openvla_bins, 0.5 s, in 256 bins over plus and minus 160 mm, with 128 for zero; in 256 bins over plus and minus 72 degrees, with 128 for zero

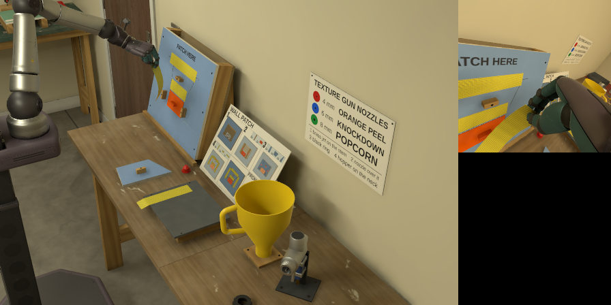R -307 -363 2376, 37 70 61, 88 -5 -48, 0, tips 15 41 124, 23 52 125, 7 51 125, -10 43 56, -22 42 51. Base. Camera 1334, 1 -85 -53

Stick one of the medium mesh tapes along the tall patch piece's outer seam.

72 111 216 106 88 113 0 128 128 128 128 128 128 128 128 128 128 128 128 128 128 128 128 128 128
